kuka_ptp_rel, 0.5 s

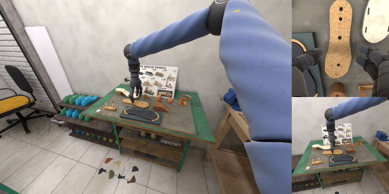R joints 127 15 -127 92 -62 34 -166, 834 -47 75, 3 1 -100, 85 -52 2, 79, tips 0 -52 176, 15 50 178, -15 50 178. Torso joints 513. Base. Head -9 30. Camera 148 -17 473, 85 -14 -50, -16 -99 0

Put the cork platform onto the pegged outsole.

PTP_REL {A1 -0.53, A2 -1.01, A3 -0.60, A4 -1.62, A5 -0.66, A6 1.55, A7 -1.14}
GRIP(80.2)
SET_base({forward -0.1, left 0.0, turn_left 0.04})
